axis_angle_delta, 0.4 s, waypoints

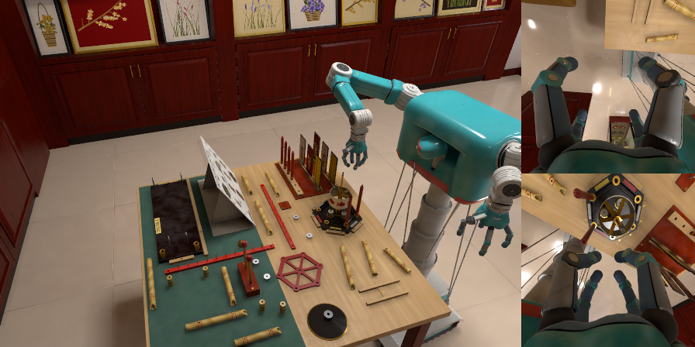R 373 -156 277, -2 0 -100, -34 -94 1, 30, tips 0 -22 123, 21 0 123, 0 22 123, -21 0 123. L 314 403 343, -1 -1 -100, 67 -74 0, 106, tips 0 60 123, 59 0 123, 0 -60 124, -60 0 123. Base. Camera 1228 865 1178, -31 -74 -59, -92 40 -2

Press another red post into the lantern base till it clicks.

right position: 5.8 -15.6 -2.2; rotation: -0.02 -0.04 -1.00 18.5; gripper: 3.0; thumb: 0.0 0.0 0.0; index: 0.1 0.0 0.0; middle: 0.0 0.0 0.0; ring: 0.0 0.0 0.0
left position: 0.0 0.0 0.0; gripper: 10.6; thumb: 0.0 0.0 0.0; index: 0.0 0.0 0.0; ring: 0.0 0.0 0.0
base: 0.0 0.0 0.0
